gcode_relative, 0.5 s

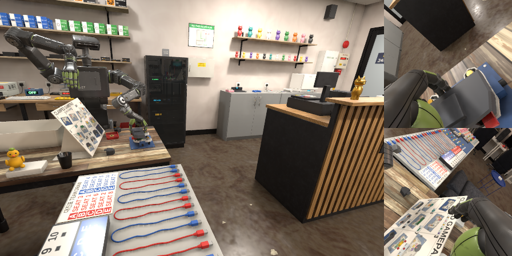R 424 -45 1106, 0 0 -100, 100 0 0, 96, tips 15 -12 123, 21 106 124, 4 106 125, -13 107 122, -28 104 102. L 578 289 821, -2 -1 -100, -5 -100 1, 66, tips 15 -5 124, 24 -86 125, 6 -86 126, -10 -43 55, -22 -42 50. Base. Camera 1747 138 1244, -86 40 -32, 41 91 4

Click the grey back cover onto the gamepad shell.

T2 G91 G1 X0.4 Y-0.3 Z-12.4 A0.0 B0.0 C0.0 S50.1
T2 M100 (thumb) 2.1 -17.6 -8.8
T2 M100 (index) -0.7 10.0 -3.0
T2 M100 (middle) -0.2 9.7 -4.1
